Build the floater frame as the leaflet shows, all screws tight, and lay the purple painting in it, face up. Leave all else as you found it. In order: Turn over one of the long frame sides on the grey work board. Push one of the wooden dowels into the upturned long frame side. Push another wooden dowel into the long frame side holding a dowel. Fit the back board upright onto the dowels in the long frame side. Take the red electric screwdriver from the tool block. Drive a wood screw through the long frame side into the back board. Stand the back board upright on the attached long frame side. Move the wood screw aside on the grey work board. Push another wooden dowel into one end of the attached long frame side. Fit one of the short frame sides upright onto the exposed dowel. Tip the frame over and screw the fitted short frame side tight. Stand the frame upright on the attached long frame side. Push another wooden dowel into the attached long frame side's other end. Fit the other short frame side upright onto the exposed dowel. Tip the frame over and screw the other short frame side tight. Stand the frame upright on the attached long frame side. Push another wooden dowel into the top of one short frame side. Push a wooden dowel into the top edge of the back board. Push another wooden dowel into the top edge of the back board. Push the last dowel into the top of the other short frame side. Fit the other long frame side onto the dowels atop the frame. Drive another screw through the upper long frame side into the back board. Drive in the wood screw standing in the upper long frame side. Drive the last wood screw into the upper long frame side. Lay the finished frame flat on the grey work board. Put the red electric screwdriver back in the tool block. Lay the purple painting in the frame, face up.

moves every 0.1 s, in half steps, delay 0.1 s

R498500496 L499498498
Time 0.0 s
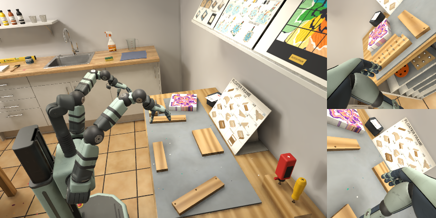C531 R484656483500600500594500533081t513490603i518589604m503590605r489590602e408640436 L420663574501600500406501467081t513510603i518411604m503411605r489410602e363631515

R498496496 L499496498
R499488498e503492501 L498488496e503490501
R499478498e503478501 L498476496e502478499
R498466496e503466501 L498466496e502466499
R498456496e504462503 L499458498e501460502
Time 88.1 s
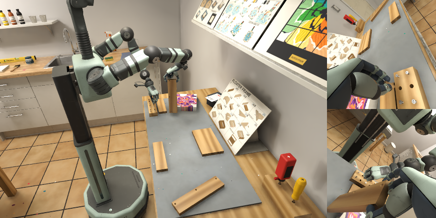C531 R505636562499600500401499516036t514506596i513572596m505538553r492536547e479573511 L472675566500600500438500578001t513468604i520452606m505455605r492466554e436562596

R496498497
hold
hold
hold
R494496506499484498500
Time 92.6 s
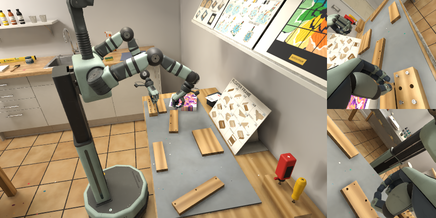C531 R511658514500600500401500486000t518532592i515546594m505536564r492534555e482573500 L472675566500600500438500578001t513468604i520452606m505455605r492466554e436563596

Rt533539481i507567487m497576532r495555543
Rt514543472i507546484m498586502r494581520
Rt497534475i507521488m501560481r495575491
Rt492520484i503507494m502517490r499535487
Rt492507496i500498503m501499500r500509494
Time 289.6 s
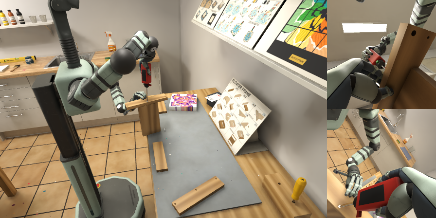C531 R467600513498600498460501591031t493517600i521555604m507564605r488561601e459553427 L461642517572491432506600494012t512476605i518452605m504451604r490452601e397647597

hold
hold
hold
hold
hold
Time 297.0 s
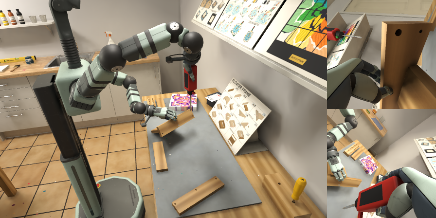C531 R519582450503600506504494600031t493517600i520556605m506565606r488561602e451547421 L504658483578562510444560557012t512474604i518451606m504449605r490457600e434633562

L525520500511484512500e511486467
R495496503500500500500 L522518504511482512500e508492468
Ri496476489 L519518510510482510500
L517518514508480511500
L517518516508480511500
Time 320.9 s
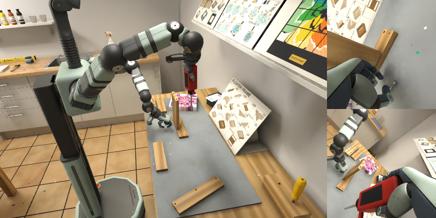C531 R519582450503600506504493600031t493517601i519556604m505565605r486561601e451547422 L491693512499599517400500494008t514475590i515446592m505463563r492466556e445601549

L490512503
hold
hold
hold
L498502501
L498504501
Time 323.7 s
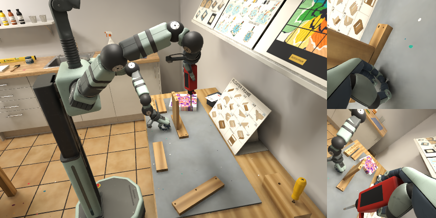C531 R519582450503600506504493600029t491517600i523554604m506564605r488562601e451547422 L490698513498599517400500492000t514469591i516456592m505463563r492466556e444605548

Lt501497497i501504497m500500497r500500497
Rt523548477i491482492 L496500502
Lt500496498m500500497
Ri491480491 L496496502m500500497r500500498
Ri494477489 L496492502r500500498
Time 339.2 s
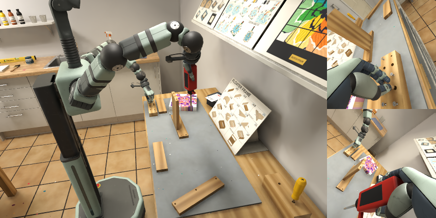C531 R519582450503600506504494600031t493517601i520556604m505564605r487561601e452547422 L463680580500600500438500578001t513467604i519454605m506454604r492464548e401585617

L496466502
L498480501
hold
hold
hold
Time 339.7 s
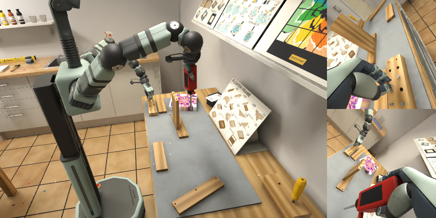C531 R519582450503600506504494600031t493517601i520556604m505564605r487561601e452547422 L463675580500600500438500578001t513467604i519454605m506454604r492464548e398581618

L516500487
L536500474
L555500463
L566500458
L568500454
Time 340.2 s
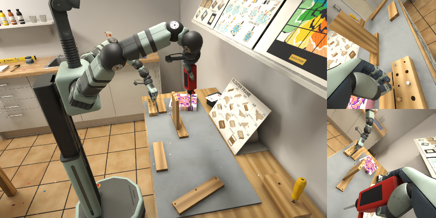C531 R519582450503600506504494600031t493517601i520556604m505564605r487561601e452547422 L472675574500600500438500579001t513467604i519454605m506454604r492464548e405581614

L570500453
L568500454e562520455
L568500454e558526455
L567500455
L569500456
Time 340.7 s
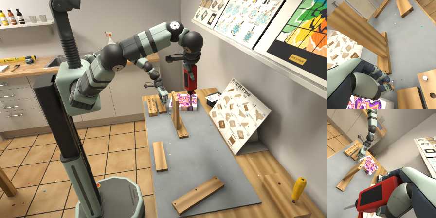C531 R519582450503600506504494600031t493517601i520556604m505564605r487561601e451547422 L491675562499600500438500579000t513467604i519454605m506454604r492464548e421585603

L569502456
L569502456
L565506456t499496499m499502500
L557512462
L535520477
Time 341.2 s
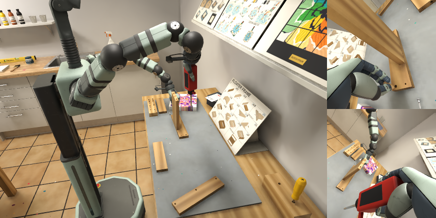C531 R519582450503600506504493600031t493517601i520556604m505564605r487561601e451547422 L509677550499600500438500579001t512467604i519454605m505454605r492464548e435592587

L513528491
L500528500
L495522503
L495510503
L496504502t500497499
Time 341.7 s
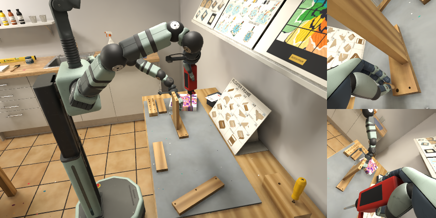C531 R519582450503600506504494600031t493517601i520556604m505564605r487561601e451547422 L513683548500600500438500578000t512467604i519455605m505454605r492464548e439599580

Lr500500501
hold
Li500502500r500501501
hold
L495496503
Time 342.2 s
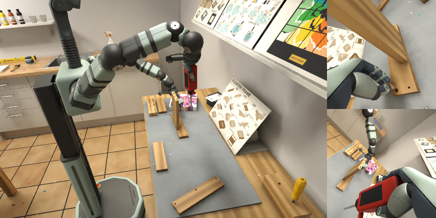C531 R519582450503600506504493600031t493517601i520556604m505564605r487561601e451547422 L513684548500600500438500579000t512467604i519455605m505454605r492465549e439599580

L495496503t500498499i500501499r500500501
Lt501498500
Lt501499500m501501500r500500502
Lt501497499m501501499
Li500501500
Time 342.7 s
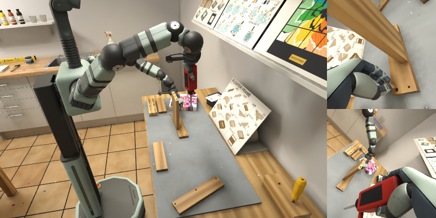C531 R519582450503600506504493600031t493517601i520556604m505564605r487561601e451547422 L513684548500600500438500578001t512468604i520455605m505454605r492465551e438599580

L495500503t500498499
L493506508500498500500t500497499m500502499
L491506509t500495499i499502499m499503499
L494502506r500500498
Lt500494498i499502499
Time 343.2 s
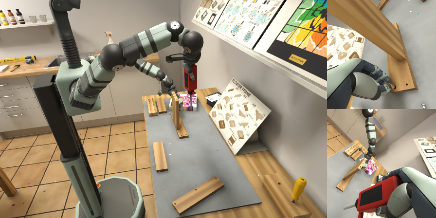C531 R519582450503600506504493600031t493517601i520556604m505564605r487561601e451547422 L512685549500600500437500578000t513467604i520455605m505454605r492465551e438600581

Lt500495499
Lt500496499m500502499
Lt500497499i500501500
Lt500498499m501501499r500500501
L496500500t500499499
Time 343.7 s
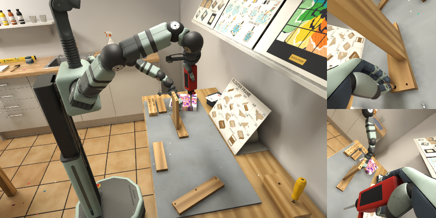C531 R519582450503600506504493600031t493517601i520556604m505564605r487561601e451547422 L512685549500600500437500578000t513467604i520454605m505454605r492465549e438600581

Lt500499500i500501500m500501500r500500502
hold
Lt501496499
Lt501497499
Lt500498499
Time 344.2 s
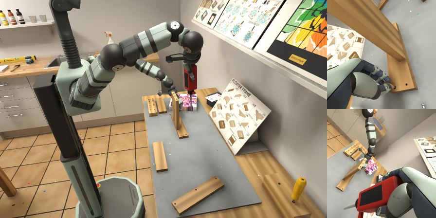C531 R519582450503600506504493600031t493517601i520556604m505564605r487561601e451547422 L512685549500600500437500578001t513467604i520454605m505454605r492465551e438600581

L496500502r500501501
L496502502t500499500
L496504502
L496504502r500500501
L496504502
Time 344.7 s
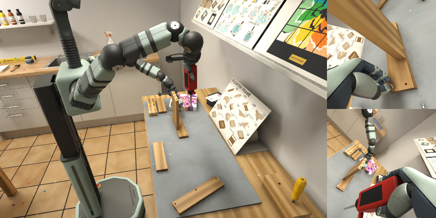C531 R519582450503600506504493600031t493517601i520556604m505564605r487561601e451547422 L512686549500600500437500578001t513468604i520454605m505454605r492466552e438600581

L496504502r500500501
L495504503
L495504503
hold
Lt500499500
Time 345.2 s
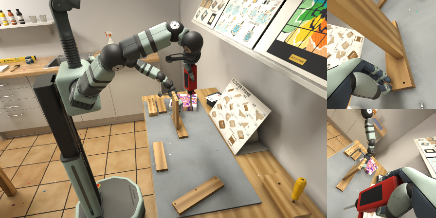C531 R519582450503600506504493600031t493517601i520556604m505564605r487561601e451547422 L512687549500600500437500578001t513468605i520455605m505454605r492466553e438602580

Lr500500501
hold
hold
Lt500500499i500499500m500499500
Lt500504500i500495500m500495500
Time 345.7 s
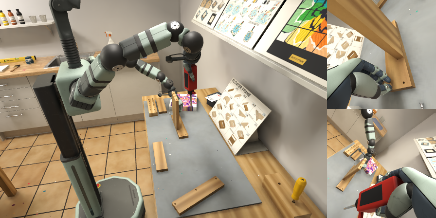C531 R519582450503600506504493600031t493517601i520556604m505564605r487561601e451547422 L512687549500600500437500578001t513468605i520454605m505454605r492466554e438602580

Lt500508500i500491500m500491500r500500501
Lt500508500i500491500m500491500
L496498500
hold
hold
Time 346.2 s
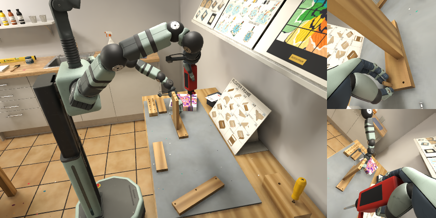C531 R519582450503600506504493600031t493517601i520556604m505564605r487561601e451547422 L512687549500600500437500578019t513476604i520445605m505444605r492466555e438602580

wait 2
L496496502
L496492502
L496486500
L496478500
L496472502
L494472506
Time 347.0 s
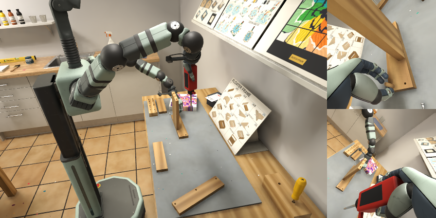C531 R519582450503600506504493600031t493517601i520556604m505564605r487561601e451547422 L512685549500600500437500578020t513476604i520444605m505444605r492466555e438600581

L492478511
L493486517
L494494519
L494498514
hold
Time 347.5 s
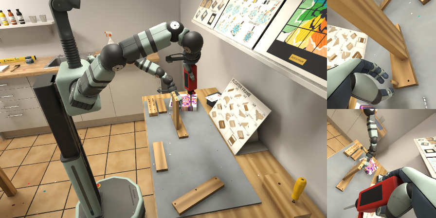C531 R519582450503600506504493600031t493517601i520556604m505564605r487561601e451547422 L512681552500600500437500578020t513476604i520444605m505444605r492466555e437596583

hold
L496500500
L496506500500502500500
L495512503
L495514503
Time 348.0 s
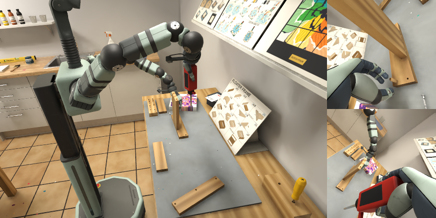C531 R519582450503600506504493600031t493517601i520556604m505564605r487561601e451547422 L512681553500600500438500578020t513476604i520444605m505444605r492466555e437597584

L496512502
L496510500
L494510501
L495514503
L493516504
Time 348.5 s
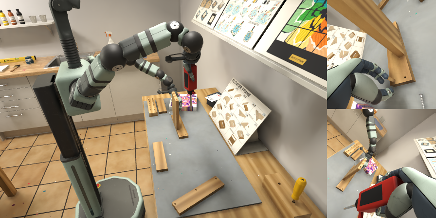C531 R519582450503600506504493600031t493517601i520556604m505564605r487561601e451547422 L512684553500600500438500579019t513476604i520445605m505444605r492466555e437599583

L493514504
Ri497476489m498479492r502491497 Li500498501
L493512504
hold
Ri495478490 Li500497501
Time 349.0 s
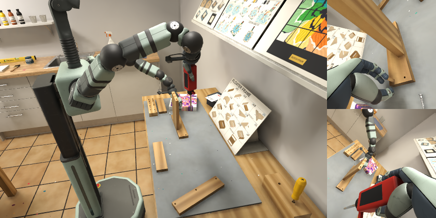C531 R519582450503600506504493600031t493517601i521556604m505565605r487561601e452547422 L512685553501600499438501579019t513477604i520446605m505444605r492466555e437600583

L493518504
Ri497476489 L491522505
Ri501470486r504492498 L492526507i500496502
L492530507i501495502
Rt521549477i499472487 L492532507
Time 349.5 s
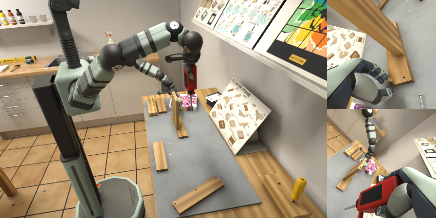C531 R519582450503600506504493600033t494516601i517558604m503565605r486561601e452547422 L512685552501600499438501579019t513477604i519446604m505444605r492466555e437601582

Ri497474488 L491534509i501494502
Li501493502
Ri496476490 Li501492502
Ri495478491 L490532507i501491503
hold
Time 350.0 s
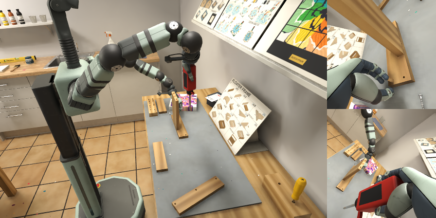C531 R518582450503600507504493600032t494517601i522556604m505565606r487561601e452547423 L512686552502600498438502579018t513477604i520447604m505444605r492466555e438602582

Rt520548477i496476489 L489530508i501490503
L489524508i501489503
L490514507i501488503
Ri498473488 L492498507
L491482505
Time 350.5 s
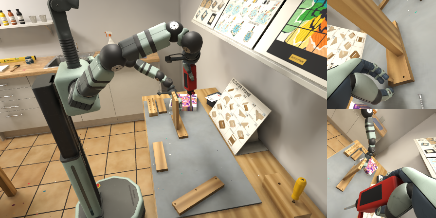C531 R519582450503600506504493600032t493517601i518557605m504565606r486561601e452547423 L512686553501600499438502579019t513477604i520446606m505444605r492466555e437602582

L487464498i500492501
L474448494i499503499e486456528
L438450490i499507498e469450548
Ri497475489 L405456488i500507498
L390462486i500504499
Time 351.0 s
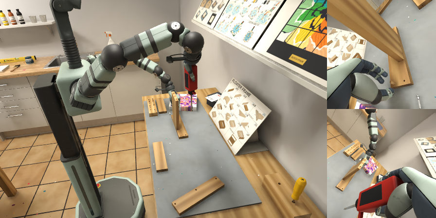C531 R519582450503600507504493600032t493517601i520557605m504565606r487561601e451547422 L506678552500600500438500578022t513477604i520440607m505444605r492466555e434591589

L390466482
L397474465i500501500
L408482447e473478521
L432490441e495492503
L454494448e504498495
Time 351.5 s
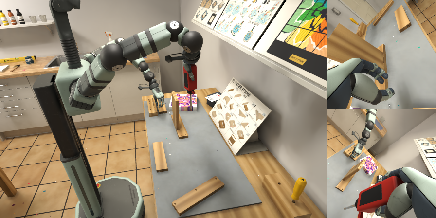C531 R519582450503600506504494600032t494517601i520557605m504565606r487561601e451547423 L479670545500600500438500578020t513477604i520444606m505444605r492466555e422579601

L476498468e509500491
hold
hold
L496500502
B500500499
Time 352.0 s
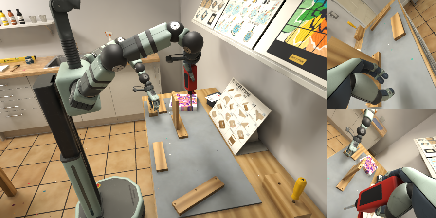C531 R519582450503600506504493600032t494517601i520557605m504565606r487561601e452547423 L474669537500600500438500578020t513477604i520444606m505444605r492466555e422579601

B497496491
B493490477
B488484461
B483479447
B480474436
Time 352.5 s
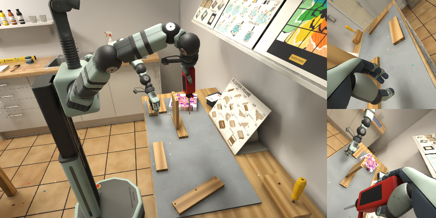C531 R515582439503600505510494599032t494517601i520557605m504565606r487561601e445547413 L475670528500600499443500582020t513477604i520444606m505444605r492466555e427579593

Rt520548478 B477471429
B477471428
B478472431
B480475437
B483480449
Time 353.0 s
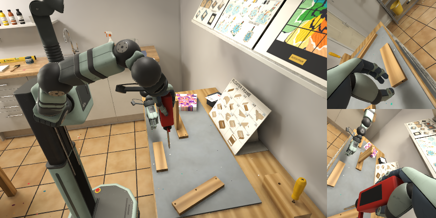C531 R489582386505600506534493594032t493517601i520556605m504565606r487561601e416547381 L472669483500600500465499594020t513477604i520444606m505444605r492466555e442579560

B488485463
B494491479
hold
hold
hold
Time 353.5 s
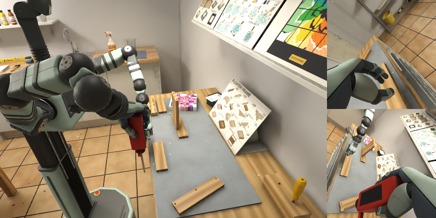C531 R472582365505600505545493589031t493517601i520556605m504565606r487561601e399547369 L466669463500600500476500597020t513477604i520444606m505444605r492466555e446579543

hold
hold
hold
hold
hold
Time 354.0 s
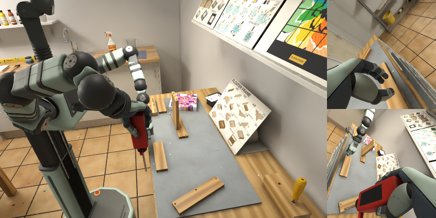C531 R472582366505600505545493589031t493517601i520556605m504565606r487561601e399547368 L467669464500600500476500597020t513477604i520444606m505444605r492466555e446579543

hold
hold
hold
Lt500504501i500495501m500503498
Lt499514502i498484502m499514488
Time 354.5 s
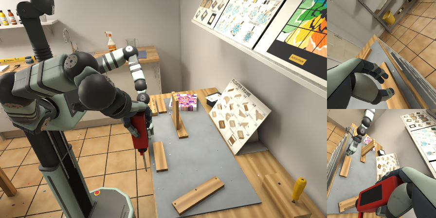C531 R473582366505600505545494589031t493517601i520556605m504565606r487561601e399547368 L467670464500600500476500597020t513477604i520444606m505444605r492466555e446579543

Lt500525501i497474500m499518474
Lt500529498i494473497m500515465
Lt501522497m501506470
Lt500512497i496491497m501502485
Li498497499m501501495
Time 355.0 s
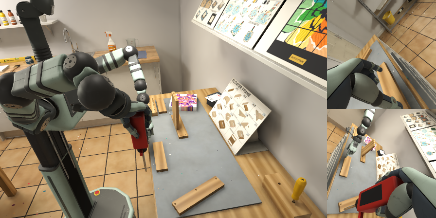C531 R473582366505600505545493589031t493517601i520556605m504565606r487561601e399547368 L467669464500600500476500597054t513506605i515414605m504463569r492466555e446579543

Lm500500497
hold
L499500503500496500500t500493501i499508501
L501504506500488500500t500490499i499512497
L504508507500478500500t500487494i500513492
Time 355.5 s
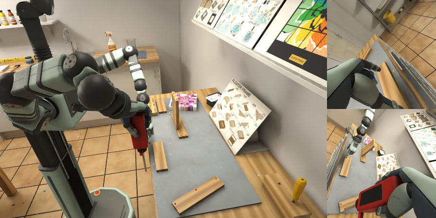C531 R473582366505600505545493589031t493517601i520556605m504565606r487561601e399547368 L467670464500600500474500596055t513507604i512416605m505463562r492466555e446579543

L506510511500470500500t500493495i500505494
L508512511499466498500t500496495i500503495
L509514513499464498500t500498498i500501500
L509514513500464500500t500495499i500505499m500500499r500500499
L508514511502464499500t500499498i500499500m501500500r500500501
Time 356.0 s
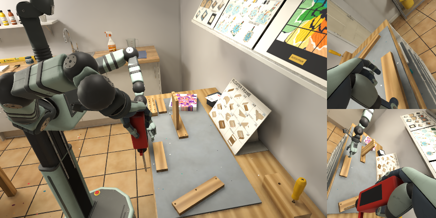C531 R472582366505600505545493589031t493517601i520556605m504565606r487561601e399547368 L470673467500600500448500585038t513496598i512426598m505463562r492466555e446581543

L508514511502464499500t500498499i500502499r500500499
L508512511500464500500t500497500i500503500m500500497r500500498
L508512511500466500500t500496500i501505499m500500497e507514487
L508514511500466500500t500502499i500498499m500500501r500500501e508514485
L509514513502464499500m500500503e509514479
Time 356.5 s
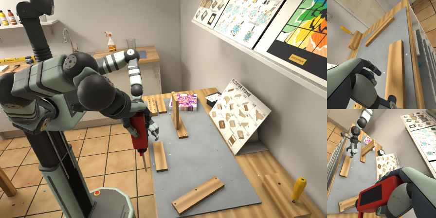C531 R472582366505600505545493589031t493517601i520556605m504565606r487561601e400547369 L472677469499600500423500564032t513491597i513431597m505463559r492466553e448583540

L509512513502464499500t500504498e511514474
L508514511499464498500e510512472
L508514511499464498500e510510467
L509514513502464499500e511516465
L509512513502464499500
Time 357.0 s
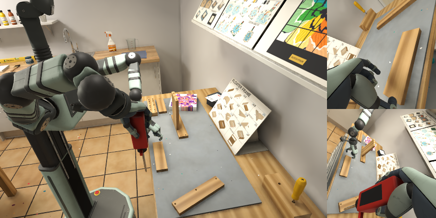C531 R473582366505600505545493589031t493517601i520556605m504565606r487561601e399547368 L476681472500600500407500536038t513495595i513427596m505463563r492466555e450586534

L509512513500464500500
L508514511500462500500
L507514512500464500500
L508512511502464499500
L508512511502466499500
